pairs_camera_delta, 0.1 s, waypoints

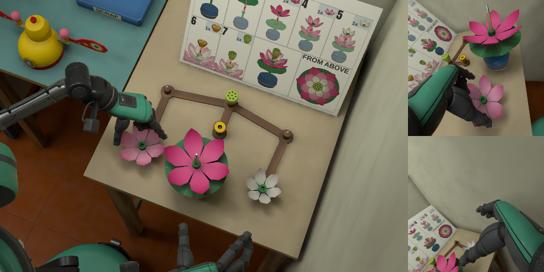R 19 176 1051, 26 -63 73, 96 13 -24, 96, tips 15 -12 123, 21 106 124, 4 106 125, -13 107 122, -28 104 102. L -145 5 1350, 3 61 79, -99 14 -6, 66, tips 15 9 124, 15 -100 126, 6 -44 74, -10 -40 66, -21 -39 59. Base. Camera 1343, 1 -36 -93

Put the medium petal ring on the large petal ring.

R: position x=+0 y=+0 z=+0 rotation rx=+0.1 ry=+0.8 rz=+0.3 thumb thumb_x=+0 thumb_y=+0 thumb_z=+0 index index_x=+0 index_y=+0 index_z=+0 ring ring_x=+0 ring_y=+0 ring_z=+0 | L: position x=+0 y=+0 z=+0 grip=+1 thumb thumb_x=+0 thumb_y=+0 thumb_z=+0 index index_x=+1 index_y=-2 index_z=-1 middle middle_x=+0 middle_y=+0 middle_z=+1 ring ring_x=+0 ring_y=-1 ring_z=+0 little little_x=+0 little_y=+0 little_z=+0 | base forward=+1 left=+0 turn_left=+0.0
